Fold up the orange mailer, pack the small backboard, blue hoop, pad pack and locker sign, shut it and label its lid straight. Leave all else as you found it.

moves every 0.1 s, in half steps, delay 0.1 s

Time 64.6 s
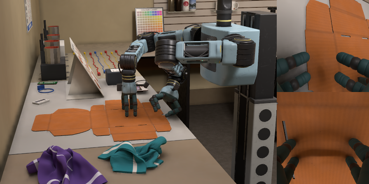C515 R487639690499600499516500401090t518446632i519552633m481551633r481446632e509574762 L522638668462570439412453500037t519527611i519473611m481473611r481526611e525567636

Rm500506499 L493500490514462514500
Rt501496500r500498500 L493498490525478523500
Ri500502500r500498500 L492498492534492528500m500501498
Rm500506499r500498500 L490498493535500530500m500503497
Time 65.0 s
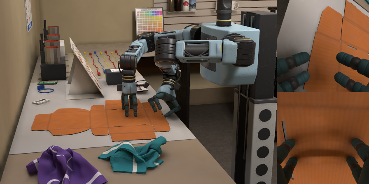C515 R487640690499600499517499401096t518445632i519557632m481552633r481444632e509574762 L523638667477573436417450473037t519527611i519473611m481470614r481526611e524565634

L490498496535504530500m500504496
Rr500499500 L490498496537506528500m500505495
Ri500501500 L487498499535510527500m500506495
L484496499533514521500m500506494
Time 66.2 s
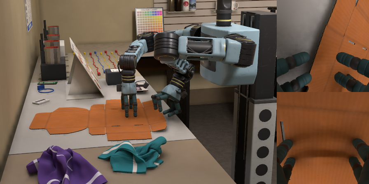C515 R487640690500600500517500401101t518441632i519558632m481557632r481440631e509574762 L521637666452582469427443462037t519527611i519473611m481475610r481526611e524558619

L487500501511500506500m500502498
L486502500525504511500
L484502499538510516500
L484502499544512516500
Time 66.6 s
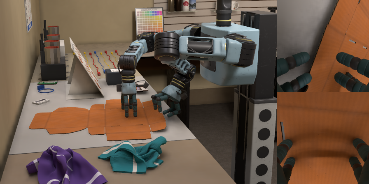C515 R487640690500600500517500401102t518441631i519559632m481557632r481440631e509574762 L521638666449583475428444460037t519527611i519473611m481475610r481526611e524557617

L492504500548518514500m500499501
L494502503552524513500m500498503e527516388
L494500506547534510500m500497503e540536378
L494498506534540506500e548542378
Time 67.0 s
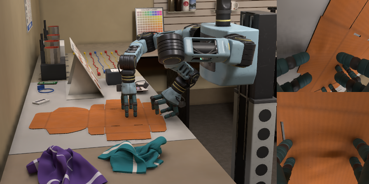C515 R487640690500600500517500401102t518441631i519559632m481558631r481440631e509574762 L518638667441580508427451452037t519527611i519473611m481475610r481526611e526557602

L490498507521546504500e552536394
L490498510510550504500e545514421
L490500510504552501500e541500439
L492500511501552501500e538500445
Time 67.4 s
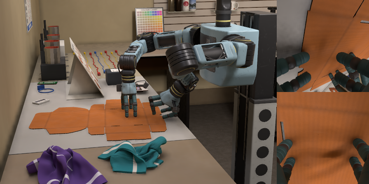C515 R487640690500600500517500401102t518441631i519559632m481558632r481440631e509574763 L516638669445577533417454468037t519527611i519473611m481473611r481526611e534563584

L492500511500552500500e535502453
L492498511500550500500e530498462
L494498511500546500500e521492473
L497496508499542501500e514488486
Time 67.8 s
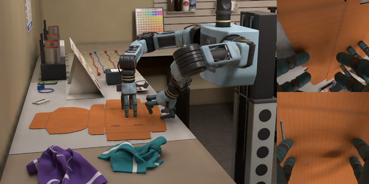C515 R487640690500600500517500401102t518441631i519559632m481558632r481440631e509575763 L515638670455577546412454491037t519527611i519473611m481473611r481526611e540563577

L499494507489530506500e500492503
L497492506476512516500
L497490506462496521500
L496488504455484525500
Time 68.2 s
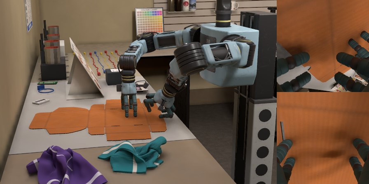C515 R487640690500600500517500401102t518440631i519559632m481558632r481440631e509575763 L515637672460579547414450512037t519527611i519473611m481473611r481526611e540561576

L496490504463482523500
hold
L499498501492494506500
hold
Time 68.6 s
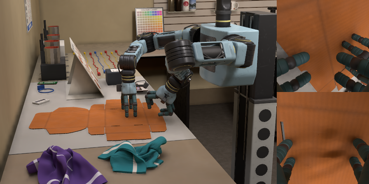C515 R487640690500600500517500401102t518441631i519559632m481558631r481440631e509575762 L514636672448581528419443515037t519527611i519473611m481473611r481526611e532560587

L500500500
hold
L510502499497494500500
L538506490493478501500
L558512484489466503500e473528552
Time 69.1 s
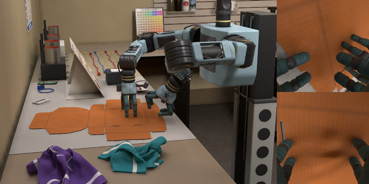C515 R487640690500600500517500401102t518441631i519559632m481558632r481440631e509575762 L514636672448581527419443515037t519527611i519473611m481473611r481526611e532560588

L544518487492472503500e477526545
L518524493
L497524497497494500500
L490518499
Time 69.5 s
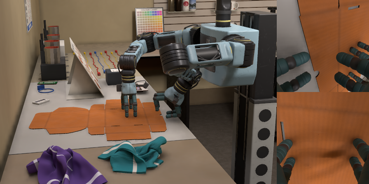C515 R487640690500600500517500401102t518441631i519559632m481558631r481440631e509574762 L521638669444581515418443505037t519527611i519473611m481473611r481526611e528565595

L487510499
L486506500
L486502500
L489502500
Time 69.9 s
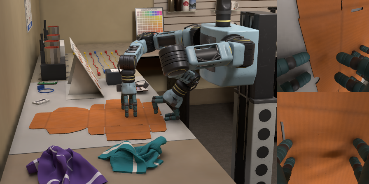C515 R487640690500600500517500401102t518441631i519559632m481558632r481440631e509574762 L519641669444582513418443505037t519527611i519474611m481473611r481526611e528566595

L489502500
L489502500
hold
hold
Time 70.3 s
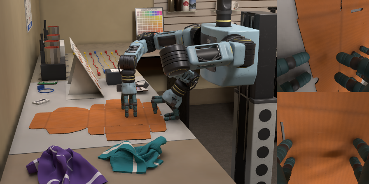C515 R487640690499600500517500401103t518440631i519559632m481558631r481440631e509575762 L519641669444582513418443505037t519527611i519473611m481473611r481526611e529566595

L490498501501500507500
L490494501501500510500
L490490501499500513500
L492488503493502513500i500502499
L493488504482504513500i500503498
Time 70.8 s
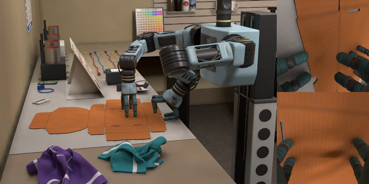C515 R487640690500600500517500401103t518440631i519559632m481558632r481440631e509575762 L519640668442580513419441504039t519527611i519472612m481473611r481526611e528566595

L492490506470506513500i500504497
L490494507459504513500
Re501508501 L489496508455504511500i500504496e479490589
L489496508451502510500i500505496
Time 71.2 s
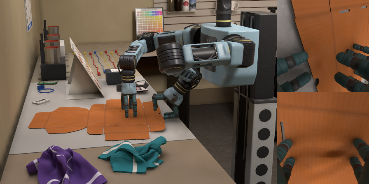C515 R486640690500600500516500401103t518440631i519559632m481558631r481439631e509575762 L518638669437577502424437515039t519527611i519471613m481473611r481526611e525565604

L489496506452500508500i500505496
L489498506453496507500i500505496
Ri500499500 L494500503459490504500i500501499
L499498501473492504500i500498501
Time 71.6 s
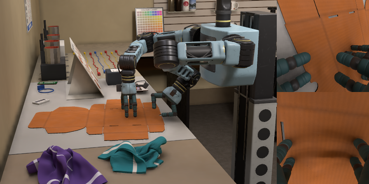C515 R486640690500600500516500401104t518440631i519560631m481559631r481439631e509574762 L517638669433572483427439530036t519527611i519475610m481473611r481526611e523565619

hold
L500500500i500498502
hold
hold
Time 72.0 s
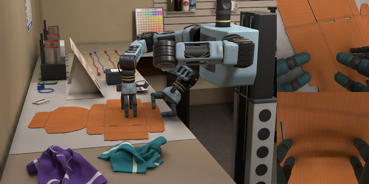C515 R486640690499600500516500401104t518440631i519560631m481559631r481439631e509574762 L516637669433567470426443536036t519527611i519474610m481473611r481526611e523566625

hold
R507500504e503510503 L514490503501498499500e500484508
R501482504499502499500e501492504 L524482507507494499500e503472514
R480478503499514499500 L527482518518486499500
R459482501500524500500 L521488527530476499500
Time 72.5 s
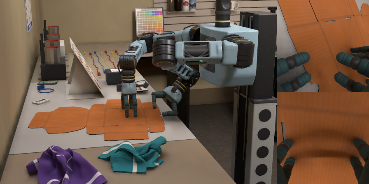C515 R487640690500600500516500401103t519441632i519560631m481559631r481440631e509575763 L518636669433568470426443535037t519527611i519473611m481473611r481526611e523564626

R462500499500522500500t500499500i500501500m500501500r500499500 L513498533538470496500
R477516497 L504506533540468494500
R494524497 L500508531537470494500
R501526499m500501500 L500508528533472496500
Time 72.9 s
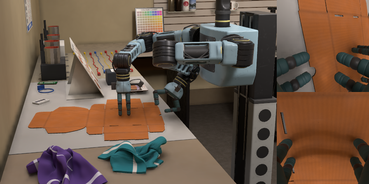C515 R481639691501600500505500400104t519440632i519560631m481559631r481440631e508574761 L520635675439575474421440511037t519527611i519473611m481473611r481526611e523566625

R503520500 L501506524527476496500
R503522500t500501500r500501500 L500504517520482497500
L497504508513490499500
Rt500501500 L497502503
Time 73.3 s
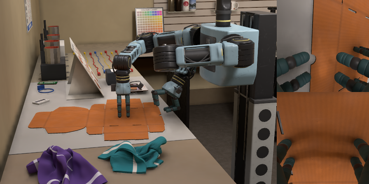C515 R481640690500600500504500400105t519439631i519560631m481560631r481439631e508575761 L521636680445581478419442488037t519527611i519473611m481473611r481526611e523570624

Rt500501500
Rr500502500
Rt500502500m500502499
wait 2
Rr500503501
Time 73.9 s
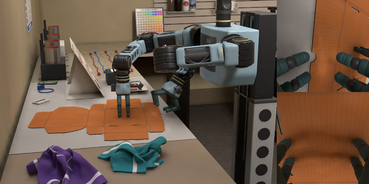C515 R480640690500600499504499400105t519439630i519560631m481560631r481439630e508575761 L520637680446581479420442485037t519527611i519473611m481473611r481526611e523570623

Rt500502501
Ri500499500r500503502
Rt500502502m500502500
hold
Rt499503502
Rr500504501
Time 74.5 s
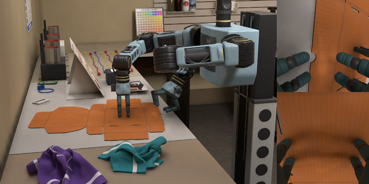C515 R481640690500600500504500400105t519439631i519560631m481560631r481439631e508575760 L520637680446581479420442486037t519527611i519473611m481473611r481526611e523570623

Rm500502500r500504501
L499506499
Rt500503501 L494518497
Ri500499501 L490524499
Rt500504501 L489522497
L487516499
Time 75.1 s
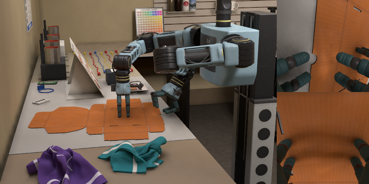C515 R481640690500600500504500400105t518439631i519560631m481560631r481439631e508575760 L520639680446581479420442486037t519527611i519473611m481473611r481526611e523571623

Rt500504500 L487510499
L484504499
L484502499
L486502497
